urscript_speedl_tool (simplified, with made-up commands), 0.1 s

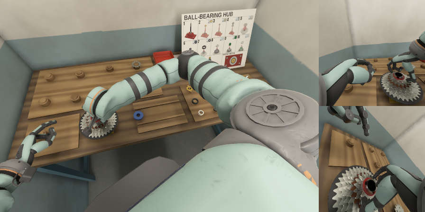R -222 494 253, 0 100 0, -81 0 59, 37, tips 13 5 95, 13 73 95, 5 36 62. L -294 440 151, 46 71 54, 61 19 -77, 0, tips 28 -65 80, 24 -92 101, 4 -34 54. Base. Camera 577, 4 84 54, 100 -5 0

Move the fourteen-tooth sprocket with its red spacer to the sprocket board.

right: speedl(in_tool([0.000, 0.000, 0.000, 0.00, 0.00, 0.00]), a=5)
right: rq_move(191)
right: set_thumb([0.000, 0.000, 0.000])
right: set_index([0.000, 0.000, 0.000])
right: set_middle([0.000, 0.000, -0.020])
left: speedl(in_tool([0.000, 0.000, 0.000, 0.00, 0.00, 0.00]), a=5)
left: rq_move(255)
left: set_thumb([0.000, 0.000, 0.000])
left: set_index([0.000, 0.000, 0.000])
left: set_middle([0.000, 0.000, 0.000])
set_base([0.000, 0.000, 0.00])
